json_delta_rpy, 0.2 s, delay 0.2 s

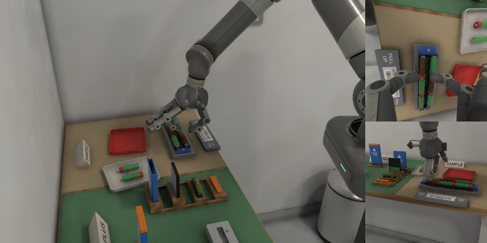R 560 -287 73, 22 6 -97, 94 27 22, 23, tips 0 -28 158, 30 125 157, 0 19 160, -30 121 160. Camera 527 795 715, 3 -87 -49, -100 -3 -1

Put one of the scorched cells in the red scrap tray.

{"arm": {"position": {"x": 0.0, "y": 0.0, "z": -3.7}, "grip": 0.10, "thumb": {"thumb_x": 0.0, "thumb_y": 0.5, "thumb_z": -1.2}, "index": {"index_x": 0.0, "index_y": -2.5, "index_z": 2.0}, "middle": {"middle_x": 0.0, "middle_y": -5.2, "middle_z": -2.6}, "ring": {"ring_x": 0.0, "ring_y": -1.0, "ring_z": 0.8}}}
